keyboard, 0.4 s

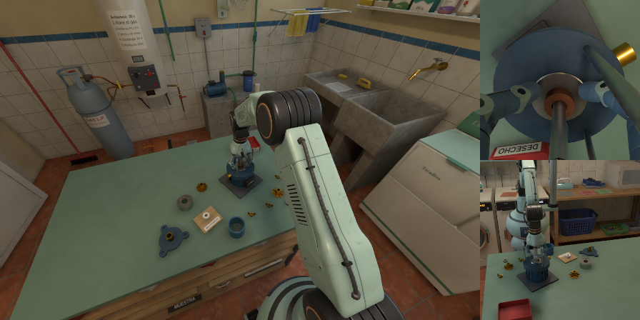R 2 624 590, 0 100 0, -94 0 35, 42, tips 0 -30 147, 25 14 146, -25 14 146. Base. Camera 1573, 0 71 70, 100 0 0

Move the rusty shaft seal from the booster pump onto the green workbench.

> x11 thumb 0 7 0 index -4 -2 1 middle 5 -3 1
